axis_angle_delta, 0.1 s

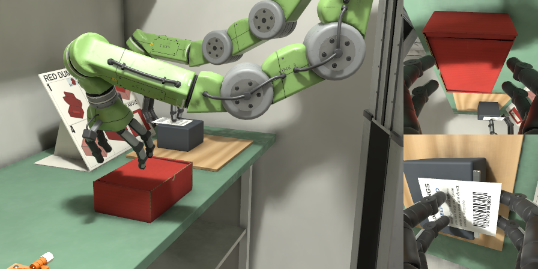R 470 -470 90, -32 13 -94, 87 -35 -34, 60, tips 18 -38 147, 18 38 146, -18 38 146, -18 -38 147. L 514 66 139, -18 -39 -90, 93 -38 -2, 90, tips 18 53 147, 18 -53 147, -18 -53 146, -18 53 147. Base. Camera 321 1144 489, 2 -96 -27, -100 -2 1

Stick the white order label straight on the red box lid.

right position: -0.1 -0.1 0.3; gripper: 5.9; thumb: 0.0 0.1 0.0; index: 0.0 0.0 0.0; middle: 0.0 0.0 0.0; ring: 0.0 0.0 0.0
left position: 0.0 0.0 0.0; gripper: 9.0; thumb: 0.0 -0.1 0.0; index: 0.0 0.1 0.0; middle: 0.0 0.1 0.0; ring: 0.0 0.0 0.0
base: 0.0 0.0 0.0
